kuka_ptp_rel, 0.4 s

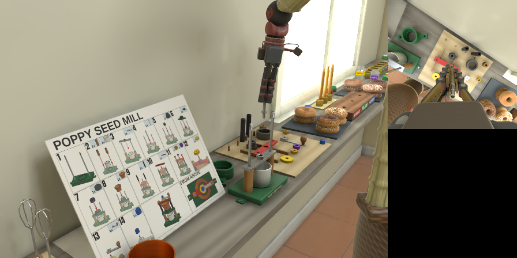R joints -34 15 24 87 5 50 -58, 532 358 204, 2 10 -100, 100 -3 1, 7. Torso joints 245. Base. Camera -708 540 564, 93 5 -36, 5 -100 -1

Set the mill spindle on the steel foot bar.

PTP_REL {A1 -6.72, A2 -9.59, A3 0.98, A4 8.72, A5 -0.60, A6 -0.71, A7 7.96}
GRIP(0.0)
